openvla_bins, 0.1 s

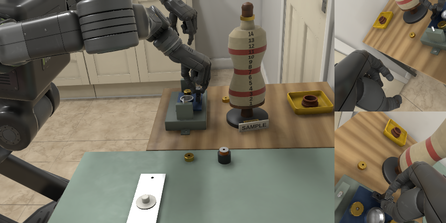R 86 -62 1012, 10 87 48, 98 -2 -18, 1, tips 16 36 124, 16 58 125, 7 45 63, -10 43 56, -22 42 51. L 55 -236 1205, 10 87 48, -80 -22 56, 17, tips 15 -24 125, 15 -69 125, 6 -43 74, -10 -40 66, -21 -39 60. Base. Camera 518, -10 -87 -48

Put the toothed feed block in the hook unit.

129 129 129 128 128 128 0 128 128 128 128 128 128 128 128 128 128 128 128 128 128 128 128 128 128 128 128 128 44 128 128 128 128 128 128 128 128 128 128 128 128 128 128 128 128 128 128
